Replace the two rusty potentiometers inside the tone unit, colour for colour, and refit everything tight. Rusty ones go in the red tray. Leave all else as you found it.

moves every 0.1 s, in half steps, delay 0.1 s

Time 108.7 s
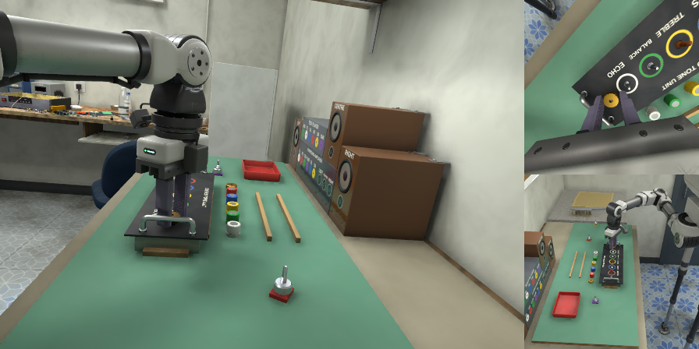C516 R472552364500600500546500589029e414498294

R500500500501614498500
R498500499500614500500
R500500500500612500500
R500500500498612499500
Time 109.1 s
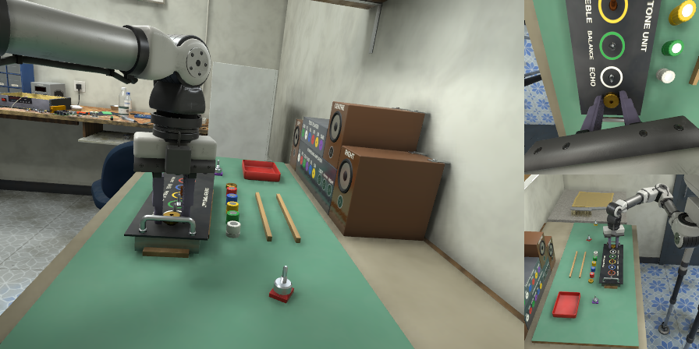C516 R472552364500600500597500525029e412491295

R500500500498614499500e499492502
R500500500501614498500
R500500500501614498500e500510497
R500500500500614500500e500506497
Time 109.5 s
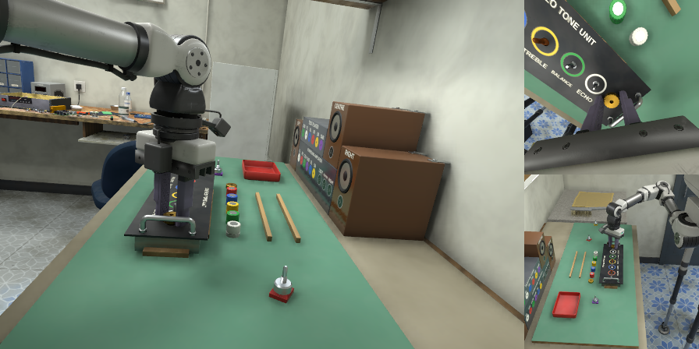C516 R472552364500600500584500446029e411487296

R502500501500614500500e500494503
R500500500498614499500e502500501
R498500499498614499500
R500500500500612500500e503506500
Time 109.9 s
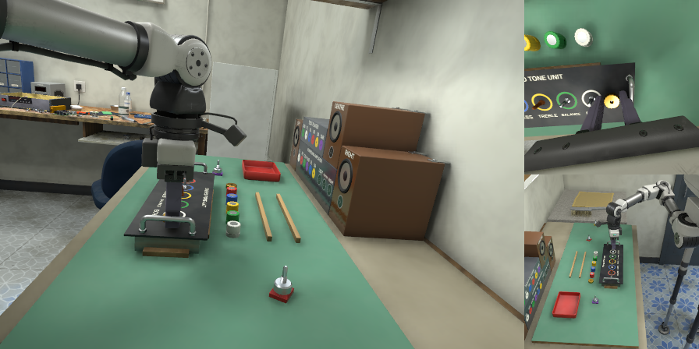C516 R472552364500600500516500401029e411488296

R500500500500612500500e501504498
R500500500498614499500e502508497
R500500500498612499500e501504498
R500500500500596500500
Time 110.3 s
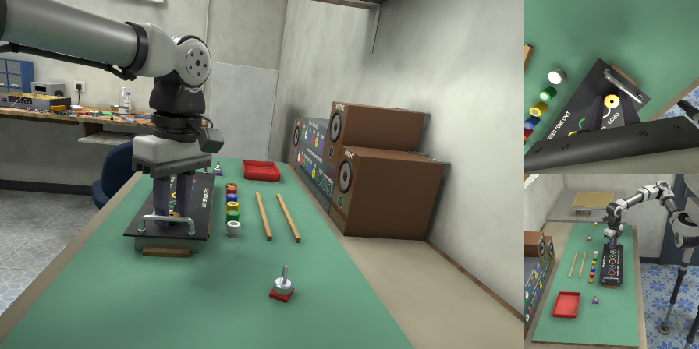C516 R472552363500600500438500422029e411488296

R500500500500576500500
R500500500500544500500
hold
hold
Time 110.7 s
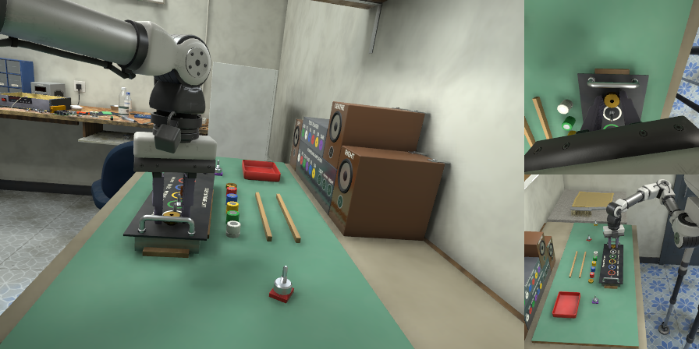C516 R472552364500600500406500466029e411486296

hold
R500500500500500500471
hold
hold
hold
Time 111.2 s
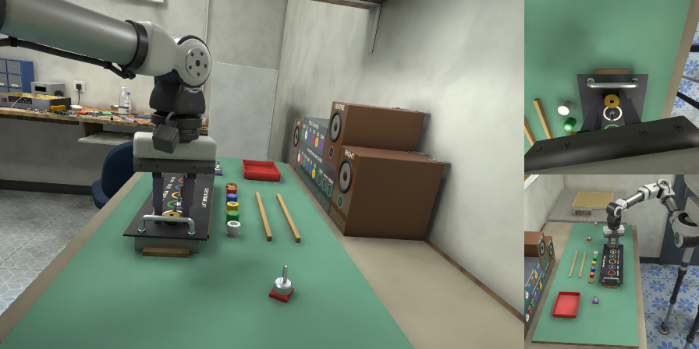C516 R472552363500600500406500467027e411486296

hold
hold
R502500501500484500500
R502500501500458500500
R500500500500430500500
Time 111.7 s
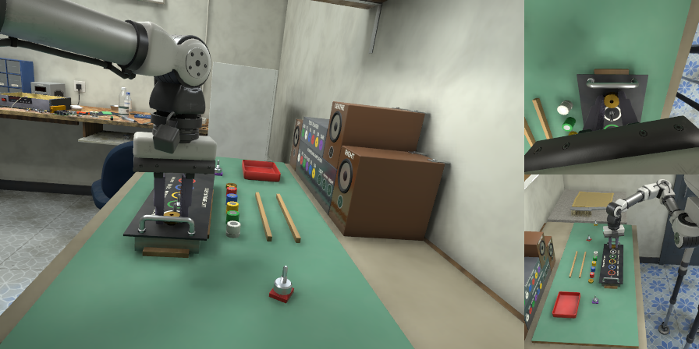C516 R472552363500600500407500463024e411486296

R500498500500404500500e507538490
R500498500500390500500
R499498502502386501500
R499498502502386501500
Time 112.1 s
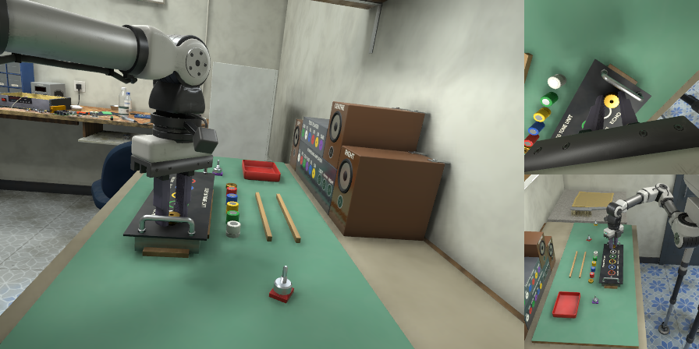C516 R472552363500600500448500415024e412493295

R500498500502388501500
R500498500502388501500
R500498500502386501500
R500498500502386501500
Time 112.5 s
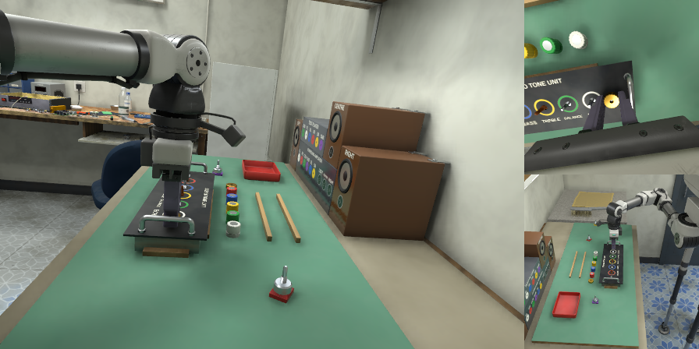C516 R472552364500600500527500404024e414500293

R500498500502386501500
R500498500502386501500
R500498500500386503500e503504500
R500498500499386502500e500492500
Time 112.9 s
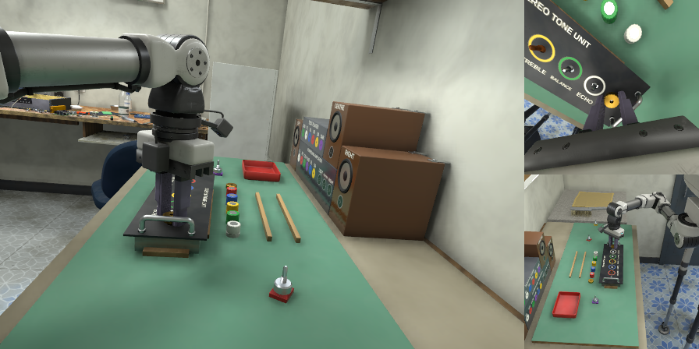C516 R472552364500600500590500456024e415506293

R500498500500388500500
R500498500500388503500e506512502
R500498500500386503500e499486502
R500498500502386501500
